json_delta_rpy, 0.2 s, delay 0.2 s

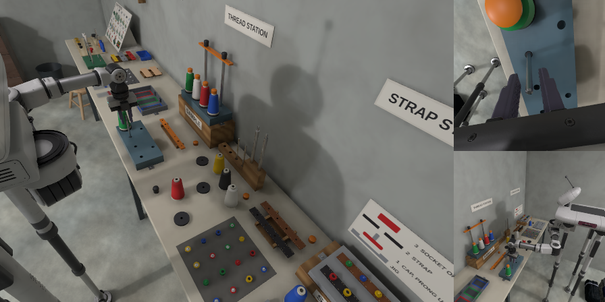R 519 439 138, 0 0 -100, 100 0 0, 26. Base. Camera 345 -571 830, 45 60 -67, 84 -54 8

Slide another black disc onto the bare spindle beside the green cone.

{"arm": {"position": {"x": 9.2, "y": -10.5, "z": 18.0}, "rotation": {"roll": 0.8, "pitch": -0.7, "yaw": -1.3}}}
